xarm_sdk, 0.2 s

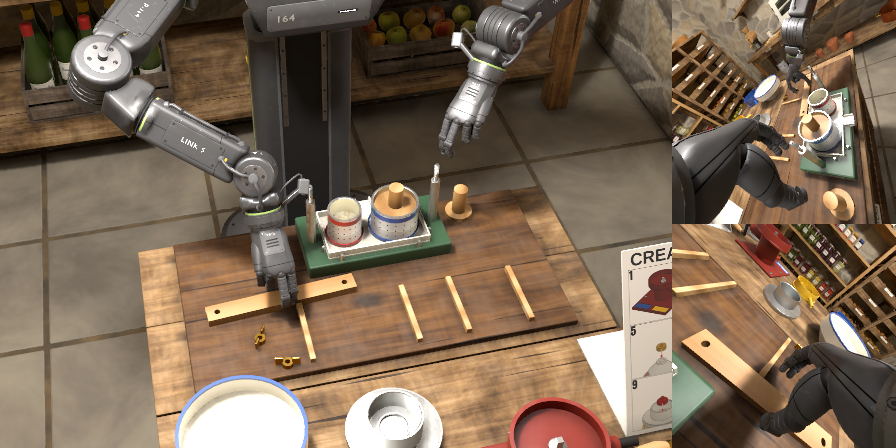R 553 -157 62, -7 0 -100, 99 8 -7, 56, tips 12 5 104, 20 73 106, 5 73 105, -9 34 56, -18 33 50. L 420 179 204, 0 -1 -100, -68 73 0, 51, tips 13 -7 105, 19 -71 106, 5 -71 105, -8 -33 55, -18 -33 50. Base. Camera 1569 -291 1258, -68 15 -72, 22 98 0
right.set_servo_cartesian([552.5, -157.5, 62.2, -176.0, -0.2, 94.6])
right.set_gripper_position(585)
right.move_thumb(12.5, 5.3, 104.4)
right.move_index(19.8, 73.4, 105.5)
right.move_middle(5.1, 73.4, 105.2)
right.move_ring(-8.6, 34.0, 55.9)
right.move_little(-18.2, 32.7, 50.5)
left.set_servo_cartesian([420.1, 179.2, 204.0, -179.8, -0.2, -137.3])
left.set_gripper_position(535)
left.move_thumb(13.0, -7.5, 104.5)
left.move_index(19.5, -71.0, 105.8)
left.move_middle(5.2, -70.6, 105.2)
left.move_ring(-8.4, -33.2, 55.0)
left.move_little(-18.0, -32.6, 49.5)
base.move(0.0, 0.0, 0.0)

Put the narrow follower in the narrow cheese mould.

right.set_servo_cartesian([552.9, -157.7, 61.8, -176.0, -0.3, 94.6])
right.set_gripper_position(591)
right.move_thumb(12.8, 4.5, 104.4)
right.move_index(19.8, 73.6, 105.5)
right.move_middle(5.2, 73.2, 105.2)
right.move_ring(-8.7, 34.4, 55.5)
right.move_little(-18.0, 32.7, 50.5)
left.set_servo_cartesian([413.7, 201.4, 145.4, -180.0, -0.3, -139.2])
left.set_gripper_position(529)
left.move_thumb(12.9, -7.8, 104.5)
left.move_index(20.2, -70.2, 105.8)
left.move_middle(5.1, -70.7, 105.2)
left.move_ring(-8.7, -33.3, 54.9)
left.move_little(-17.8, -32.7, 49.9)
base.move(-0.1, 0.1, 0.0)
